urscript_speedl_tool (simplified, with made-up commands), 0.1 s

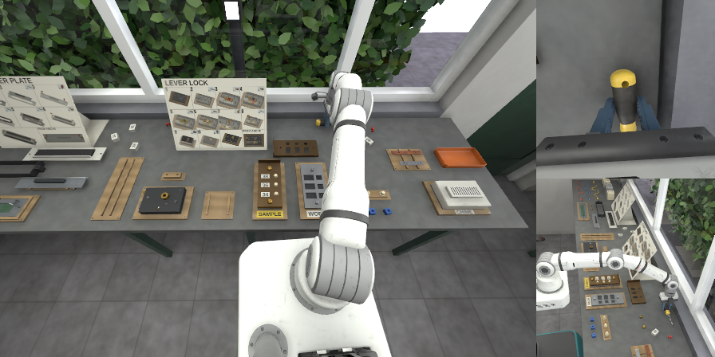R 292 722 804, -1 100 1, -3 -1 100, 33. Base. Camera 742, 0 84 54, 100 0 0

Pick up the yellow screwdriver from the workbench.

speedl(in_tool([0.001, -0.008, -0.102, 0.00, 0.00, 0.00]), a=5)
rq_move(255)
set_base([0.000, 0.000, 0.00])
